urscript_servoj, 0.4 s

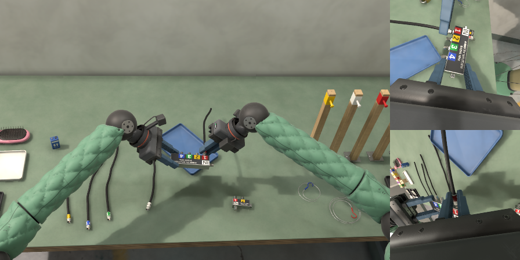R joints 85 13 -75 82 101 -69 60, 827 235 955, -6 61 -79, 8 -78 -62, 11. L joints 72 65 -60 102 120 -72 130, 774 326 964, 9 -73 -67, -99 -13 1, 40. Torso joints 507. Camera -135 227 2099, 67 3 -74, 12 -99 7
servoj([1.4818, 0.2286, -1.3033, 1.4232, 1.7619, -1.2109, 1.0424]) # right
rq_move(229) # right
servoj([1.2551, 1.1303, -1.0556, 1.7754, 2.0998, -1.2513, 2.2741]) # left
rq_move(162) # left
set_torso([0.507])

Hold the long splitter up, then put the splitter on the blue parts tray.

servoj([1.6436, 0.1173, -1.4605, 1.3236, 1.7170, -1.4786, 1.1166]) # right
rq_move(255) # right
servoj([1.2559, 1.1327, -1.0585, 1.7821, 2.0808, -1.2261, 2.3012]) # left
rq_move(255) # left
